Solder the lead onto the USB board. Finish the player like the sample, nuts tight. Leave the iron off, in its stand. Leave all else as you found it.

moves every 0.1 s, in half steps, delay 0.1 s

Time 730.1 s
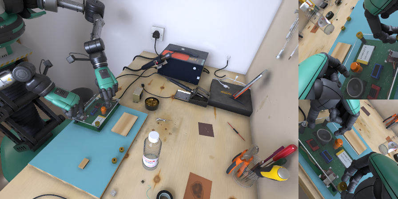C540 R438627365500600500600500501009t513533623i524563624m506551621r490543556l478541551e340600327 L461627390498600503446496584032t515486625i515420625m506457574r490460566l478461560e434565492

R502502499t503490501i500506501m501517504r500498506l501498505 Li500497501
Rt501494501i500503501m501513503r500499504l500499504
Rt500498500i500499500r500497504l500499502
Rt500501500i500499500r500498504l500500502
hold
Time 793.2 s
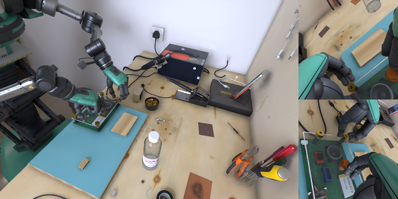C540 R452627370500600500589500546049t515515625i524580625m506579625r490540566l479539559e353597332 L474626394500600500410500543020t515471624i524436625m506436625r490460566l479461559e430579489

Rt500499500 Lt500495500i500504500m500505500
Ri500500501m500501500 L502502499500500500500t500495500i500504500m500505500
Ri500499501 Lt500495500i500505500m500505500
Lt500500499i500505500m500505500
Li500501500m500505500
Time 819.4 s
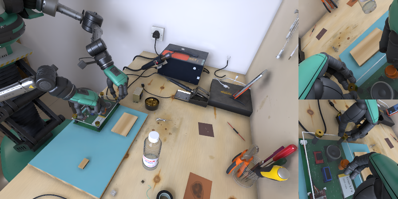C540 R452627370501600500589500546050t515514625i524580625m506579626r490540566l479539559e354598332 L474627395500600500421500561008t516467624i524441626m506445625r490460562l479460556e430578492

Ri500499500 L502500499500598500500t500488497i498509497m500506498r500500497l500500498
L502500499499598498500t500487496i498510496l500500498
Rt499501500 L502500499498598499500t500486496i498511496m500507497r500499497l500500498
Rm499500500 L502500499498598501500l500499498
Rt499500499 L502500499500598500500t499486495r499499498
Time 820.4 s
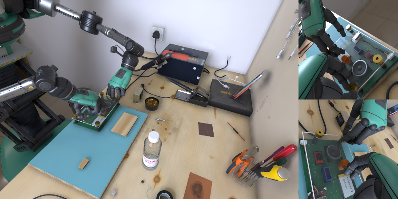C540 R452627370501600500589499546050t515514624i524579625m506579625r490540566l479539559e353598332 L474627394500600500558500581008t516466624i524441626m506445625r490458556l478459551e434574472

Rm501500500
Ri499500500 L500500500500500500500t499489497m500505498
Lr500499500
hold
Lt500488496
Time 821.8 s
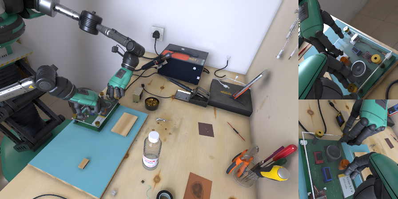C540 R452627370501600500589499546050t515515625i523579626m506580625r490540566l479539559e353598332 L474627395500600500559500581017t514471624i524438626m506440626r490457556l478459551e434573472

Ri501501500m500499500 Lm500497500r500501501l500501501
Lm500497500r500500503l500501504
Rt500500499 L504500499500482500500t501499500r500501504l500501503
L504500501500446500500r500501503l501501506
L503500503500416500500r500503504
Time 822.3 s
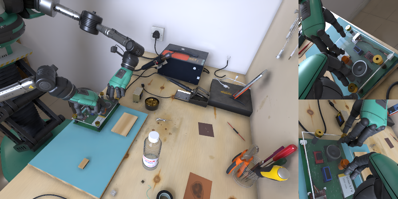C540 R452627370501600500589499546050t515514624i524579626m506579625r490540566l479539559e353598332 L474627394500600500545499589020t515471624i524436626m506436626r490458560l478460555e433575477

Ri500501500 L501500504501402502500r500502504
L500500500501402502500r500502503
L499502498499404502500r500500502l500500501
L499502498498404501500r500500502e494492539
Rt500501501m501500500 L500502500501402502500
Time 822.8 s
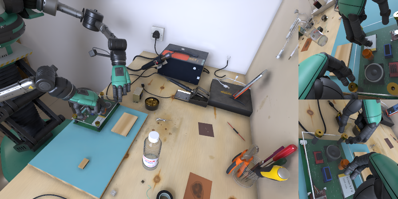C540 R452627370501600500589499546050t515514624i524579625m506579625r490540566l479539559e353598332 L474627395500600501463499593019t515470624i524436626m506436626r490460565l479461559e431576494

L501500498501400502500r500499501
L501502498500400500500
L501502498500414500500
L502500499500448500500
Rt499500500
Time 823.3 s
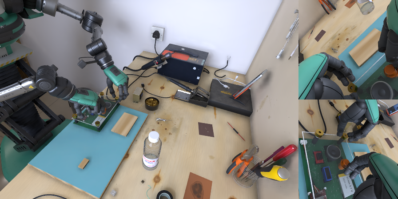C540 R452627370500600500589500546050t515515625i524580625m507579625r490540566l479539559e353598332 L474627395500600499411500545019t515470624i524436626m506436626r490460566l479461559e430579489

hold
Lt500496500i500506499m500505499
Ri501500500 Li500507499
Lt500496500i500506500m500505500
Lt500501500i500499500m500504500
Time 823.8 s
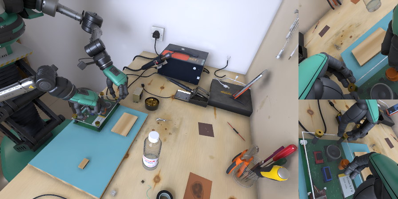C540 R452627370500600500589500546050t515515624i524580625m507579625r490540566l479539559e353598332 L474627395500600500410500544012t515468625i524440626m506441625r490460566l479461559e430579489

Li500499500m500504501
Rt499500500i499500500m499500500 L502502499m500505500
Lt500497499i499502499m500501499
Lt501492498i499504499m500502498r500500499l500500499
Lt501491498i499505499m500502498r500500497l500500497
Lt501491498m500504498l501500497
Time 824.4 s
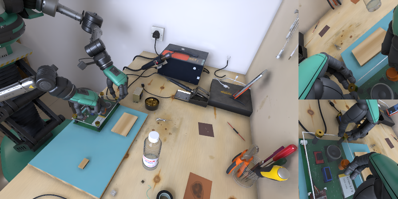C540 R452627370500600500589500546050t514514624i523579625m506579625r490540566l479539559e353598332 L474627395500600500410500544010t515467624i524441625m506444625r490460564l478460558e430579489

L502500499500514500500t501490497i499506498m500505498r500500497
L502502499500550500500t501489497r500500497l501499498
L502500499500582500500l500500498
Rt500500501i500500501m501501501 L502500499500596500500t501489497i499507498r500500497l500500498
L502500499498598501500t500487496i499508497m499505497l500500498
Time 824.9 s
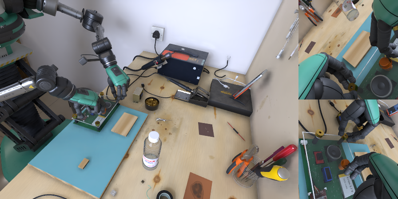C540 R452627370500600500589500546050t514514624i523579625m506579625r490540566l479539559e353598332 L474627395500600501440499580009t516466624i524440626m507444625r490460560l479460555e430577494

Rt501500500 L502500499498598499500t500486496i498509497m499506497r500499497l500499498
L501500498498598499500t500485495i498510497m499507497l500499498
L501500498499598498500t500486495l500499498
L502500499500600500500i498510496m500506497r499499499
Rm500501500 L502500499500600500500
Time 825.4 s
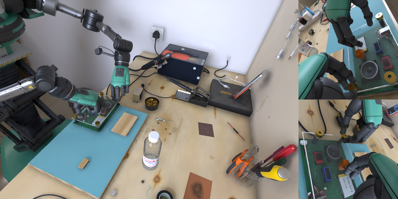C540 R452627370501600500589499546050t515514624i524579626m507579626r490540566l479539559e353598332 L474627395500600501521499598008t516465624i524440626m506445625r490459557l478459551e433576484

Ri500500499 L501500498500588500500
L499500498500554500500r500499499e506480440
Lt499490496i499508497m500504498l500499499
L502498501500504500500t499491497i499507498m500503499r500499499
hold
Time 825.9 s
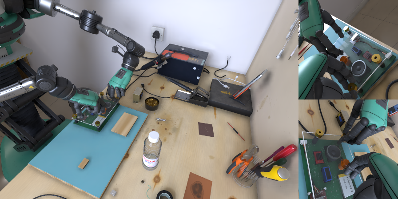C540 R452627370500600500589500546050t515514624i524579625m507579625r490540566l479539559e353598332 L474627395500600500559500581008t516466624i524440625m506444625r490457556l478458551e434573472

Rm499501500 Lt499489497i499508498m500505498
Lt499492498i499506498m500503498
Ri500500501 Lt500498500i500501500m500501500
Rm500500501 Lt500501500i500499500m500499500
L500500500t500502500i500499500m500499500
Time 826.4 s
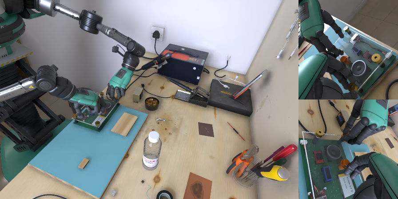C540 R452627370501600500589499546050t515514624i524579625m506580625r490540566l479539559e353598332 L474627395500600500559500581011t516467624i524439626m506443626r490457556l478458550e434572472

Lt500502499i499498499m500498499
Lt500503499i499498499m500497499
Ri500501500 Lt500502500i500498500m500497500
Lt500500501
L502502499500488500500m500496500r500502502l500501501
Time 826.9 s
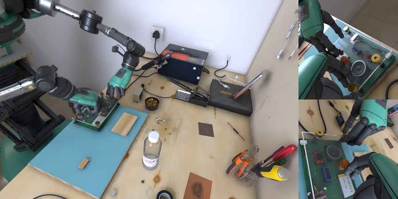C540 R452627370501600500589499546050t515514624i524579626m506580625r490540566l479539559e353598332 L474627395500600500559500581017t515470624i524436625m506439625r490457556l478458550e434573472

Rm501499500 L502502499500454500500t500500501r500501504l501502505
L502502501500420500500t500501500m500497500r500503505l501503505
L502498501500404500500r500501506l501502505
L500498500498400501500l500500503
Ri500502500 L499500498499402502500r500499503l500500503
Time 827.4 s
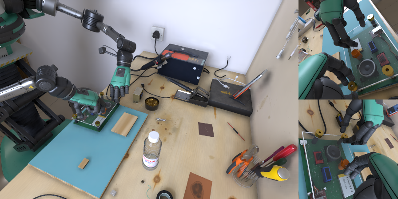C540 R452627370501600500589499546050t515514624i524579625m507579625r490540566l479539559e353598332 L474627395501600501499499600019t515470624i524436626m506436625r490460563l479461557e432575489

L498502499499404502500r500500502e488506539
L499502498501404502500r500500502
Rm499500500 L501502498501402502500l501500501
L501502498500400500500r500500501
L501500498500408500500
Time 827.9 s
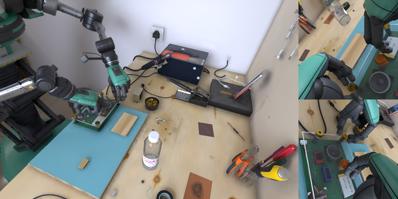C540 R452627370501600500589499546050t515514624i524579625m506579625r490540566l479539559e353598332 L474627395500600500425500566019t515470624i524436626m506436625r490460566l479461559e430578493

L502502499500440500500
hold
hold
Lt500497500i500504500m500503500
Lt500496500i500506500m500504500
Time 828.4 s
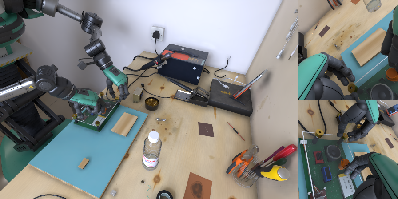C540 R452627370501600500589499546050t515514624i524579625m506579625r490540566l479539559e353597332 L474627395500600499410500544018t515470624i524437626m506436625r490460566l479461559e430580489

L502500499t500496500i500506500m500504500
Rt500500501 Lt500501500i500506500m500504500
Li500501500m500504501
Rm501500500 Li499500499m500504500
Lm500505500
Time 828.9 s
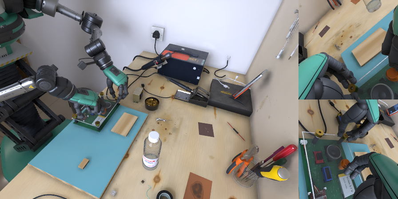C540 R452627370500600500589500546050t515515625i524580625m506579625r490540566l479539559e354597332 L474627395500600500410500544013t515470625i524441626m506443626r490460566l479461559e430580489

Lm500506500
Rt500499500i500501501 Lt500498500i500502500m500501500
Lt500492498i499505499m500502498r500500499l500500499
Lt501488496i499506498m500504496r500500497l500500497
Rm499500500 Lt501488497i499506498m500506497
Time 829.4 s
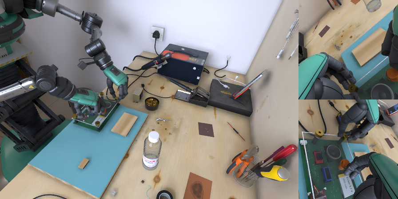C540 R452627370501600500589499546050t515514625i524579626m507579625r490540566l479539559e353597332 L474627395500600500410500544010t515468624i524442626m506445625r490460565l479461558e430580489

L502502499500508500500t501487496i499507497m499506497r500500497l501500497
L502500499500542500500r500500497l501499498
L502500499500576500500l501499498
Rt500499499 L502500499500596500500t501487496i498508497r500500497l500500498
Ri500502499 L502498499500600500500t500485495i498509497m500506497l500500498
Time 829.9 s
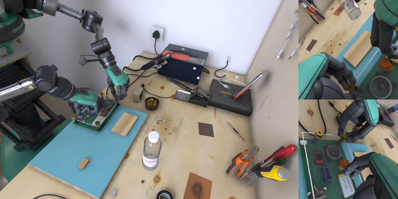C540 R452627370501600500589499546050t515514625i524579626m506579625r490540566l479539559e353598332 L474627395500600501437499578008t516467624i524442625m505445625r490460560l479460554e430577493

L502498499498600499500t500484495i498510497m500507497r500499497l500500498
L504498499498600499500t500483494i498511496m500508496l500499498
L504500499498600499500
Rt500500501 L502500499500600500500i498512495r499499499l500499499
L502500499500600500500
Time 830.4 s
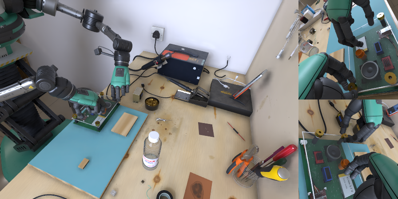C540 R452627370501600500589499546050t515514624i524580625m506580625r490540566l479539559e353598332 L474627395501600501519499598007t517466624i524441625m505446625r490459557l479459552e432576485

Ri500501501m501500501 L502500499500592500500
L500498500498558501500t499484495m500507497r500499499l500499499
L500498500500524500500
Lt498487496i498510497m500506498r500499499
Ri499501500 Lt498490496i498509497m500505497
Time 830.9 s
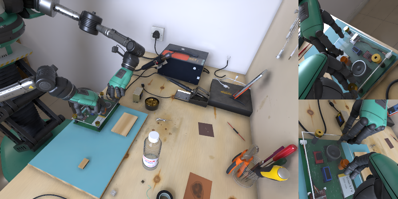C540 R452627370501600500589499546050t515514624i524579626m507579625r490540566l479539559e353598332 L474627395500600500559500581007t516466624i524442625m506445625r490458556l478458551e434574472

Lt499493498i498506498m500503498
Lt500498499i499502499m500501499
Lt501500500i500499500m500499500
Lt501501500i500499500
Lt500502500i500499500m500499500
Lt500502500i500498500m500498500
Rm499500500 Lt500503500i500497499m500496500
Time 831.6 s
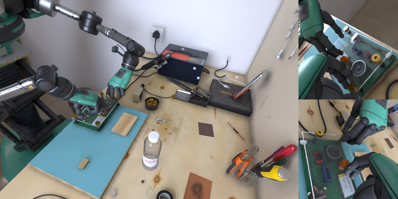C540 R452627370501600500589499546050t515514624i523580625m507579625r490540566l479539559e353598332 L474627395501600500559500581013t516469624i524438626m506442626r490457556l478458551e434574472

Ri501500500 Lt500501500
Li500499500
Lt499500500m500496499r500501502l500501501
L502502499500492500500r500502506l501502505
Rm500501500 L502502499501458502500m500497500r500501505l500502504e500506552
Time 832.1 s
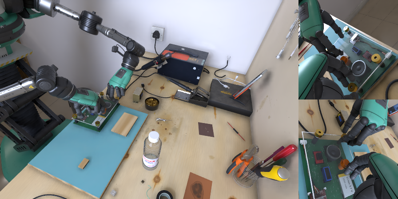C540 R452627370501600500589499546050t515514624i524580625m506579625r490540566l479539559e353597332 L474627395501600500558500581018t516470624i524436625m506437625r490458557l478459551e434574472

L502502501501422502500i499499500r500501503l501502506
Ri500499500m501501500 L501502502501404502500r500500502
L500498500500400500500m501500500r500500502l501500504
L499500498498402501500r500500502l500500502
L499500498498404501500r500500502
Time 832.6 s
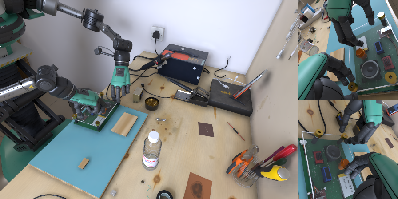C540 R452627370501600500589500546050t515514624i524580625m507580625r490540566l479539559e354598332 L474627395500600501484499599020t515470624i523435625m506435625r490459563l479461559e432575492

L500502500499404502500r500500502
L500502500501402502500r500500502
Ri500499501 L502502499501400502500
Rm500500501 L501502498500404500500
L501500498500436500500
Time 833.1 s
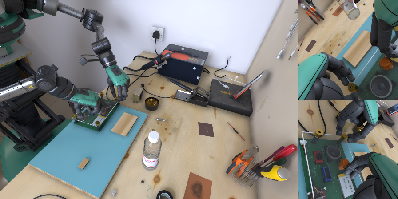C540 R452627370501600500589499546051t515514624i524579626m507580625r490540566l479539559e353598332 L474627395499600500416500554020t515470624i523435625m507435625r490459566l478461559e430578491

Rm500499500
hold
Lt500498500i500503500m500503500
Lt500496500i500505500m500505500
Ri500499499 Li500505500
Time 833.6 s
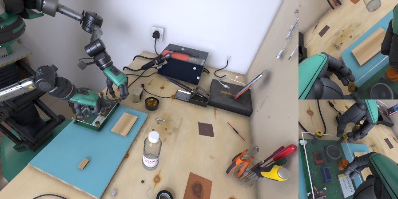C540 R452627370501600500589499546050t515514624i524579626m507579625r490540566l479539559e353598332 L474627395500600500410500544017t516469624i523437625m507437625r490459566l478461559e430579489

Lt499501500i500505500m500505500
Li500501500m500505500
Lm500505500
Rm499500500 Lm500505500
Lt500496499i500504499m499502499
Ri499500500 Lt501491498i499506498m499503497r500500498l501499498
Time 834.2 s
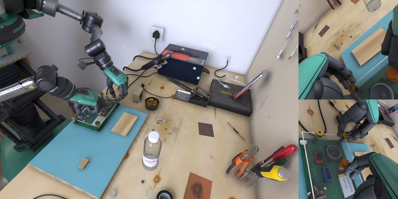C540 R452627370500600500589500546050t515514624i524579625m506579625r490540566l479539559e354598332 L474627395500600500410500544011t515469624i524441626m506444626r490459566l478461559e430579489

Lt501491498m499503497r500500497
Ri500501500 L502502499500506500500t501490498i499506498m500504498l501500497
L502500499500538500500t501489497i499507498m500505498r500500497l500500498e502484522
Ri500501501m501501501 L502500499500574500500t501488497i499508498r500500497l500500498
L502500499500594500500t501487496i499508497m500505498l500500498
L502500499499600498500t501486495i498510496m500506497r500500497l501499498
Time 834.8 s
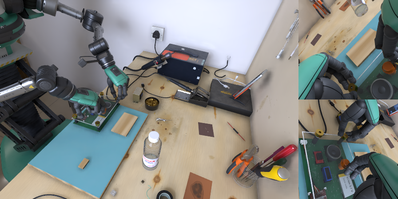C540 R452627370500600500589500546049t515514624i523579625m506579625r490540566l479539559e353598332 L474627395499600501429499571009t515467624i524441626m506445625r490459561l479460555e431576494

L502500499498598499500t501484494i498511496m499507496l501499498
Rm500501500 L502500499498596499500t501484494m499508496r500499497l500499498
Ri500502500 L502500499498598501500l500500498
L502498499500600500500l500499498
L502500499500600500500t500485495i497512496r500499499
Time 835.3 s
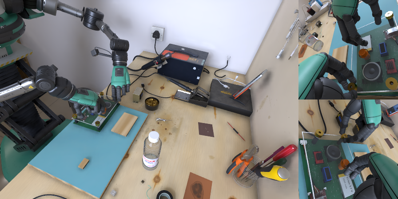C540 R452627370501600500589499546050t515515624i523579626m506580625r490540566l479539559e353598332 L474627395500600501507499600007t516465623i525441626m506445624r490459557l479459552e433575486

L502500499499596498500
L500498500498566501500
Lt499487496i497511496m500506498r499499499l500500499
L502500501500506500500t499490497i498508497m500504499
Rt500499500 Lt499488496i498510496m500505498
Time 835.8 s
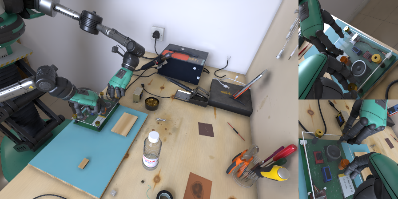C540 R452627370501600500589499546050t515515624i524579625m506580625r490540566l479539559e353598332 L474627395500600500558501581008t516466624i524442626m506445625r490458556l478458551e434573472

Ri501502500 L502500499t500486495i498511496m500506497
Lt500488496i498509497
Lt500495499i499503499m500502499
Lt500501500i500499500m500499500
Lt500501500i500499500m500498500
Lt500502500i500498500m500498500
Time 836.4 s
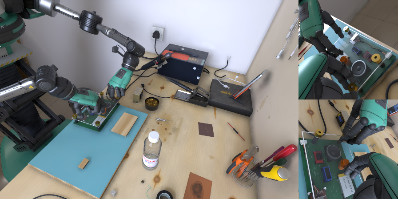C540 R452627370501600500589499546050t515514624i524579625m507580625r490540566l479539559e353598332 L474627395500600500559500581012t516468624i525439626m506443625r490457556l478458550e434573472

Lt500502500i500498500m500498500
Lt500504500i499496500m500496500
Lt500502500
Ri500503501 Lt500500499m500497500r500500501l500500501
Lt500499500m500496500r500501504l501503503
L502500499500496500500i500500499m500497500l500501504
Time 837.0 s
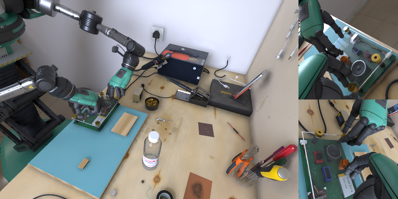C540 R452627370501600500589499546050t515514624i524579625m506580625r490540566l479539559e353598332 L474627395500600500559500581018t515470624i524435626m506438625r490457556l478459551e434573472

Ri500503500 L502502501502464499500t500501501r500502506l501502504e500502544
L502502501502428501500r500500504l500501505
Rm500499500 L501500502501406502500r500500503
L500500500498402501500r500500502l500499503
Rt500499501 L500500500498402501500r500500502l501500502
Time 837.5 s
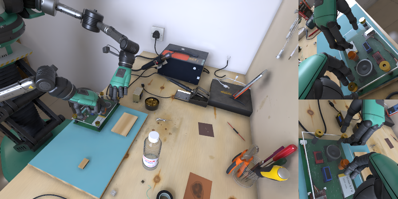C540 R452627370501600500589499546050t515514624i524579625m506580625r490540566l479539559e353598332 L474627395500600501522499598020t515471624i524435625m506436625r490459563l478461558e433574484

L499502498499404502500
L499502498499404502500r500500501e490512524
L499502498501402502500r500501501
R498516499 L502502499500398500500
L504500499500400500500
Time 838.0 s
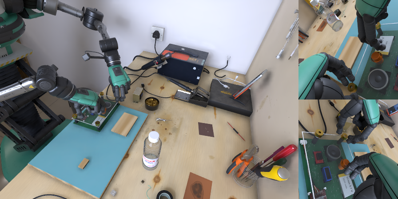C540 R452627370500600500589500546050t515515625i524580625m506579625r490540566l479539559e354597332 L474627395499600500434499575020t515471624i524435625m506436625r490459566l479461560e430577493

L504500499500430500500
Rt500498500i500501500 L502500499500468500500
L502502499
Lt500498500m500502500
Lt500495500i500504500m500505500
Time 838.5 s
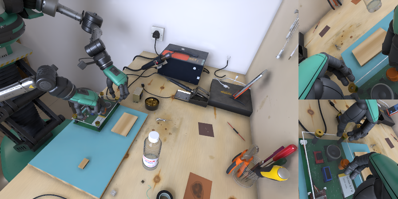C540 R452627370500600500589500546050t515515625i524580625m506579625r490540566l479539559e354597332 L474627395500600499410501544020t515471624i524435625m506436625r490460566l479461560e430580489

Rt500498500 Lt500495500
Ri500501500m500501500 Lt500499500i500504500m500505500
Li500504501m500505500
Rt500498500 Li500504501m500505500
Ri500500501 Li500506500m500505500
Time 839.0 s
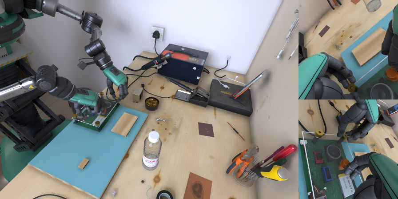C540 R452627370500600500589500546050t515515624i524580625m506579625r490540566l479539559e353598332 L474627395500600499410500544012t515469625i524440626m506443626r490460566l479461560e430580489

Lt500498499i500503499m500501499
Lt500490498i499505498m500503498
Lt501483495i498508497m500506497r500500497l500500498
L500500500501502502500t502478493i498511496m500509496l501500497
L502500499500530500500r500500497
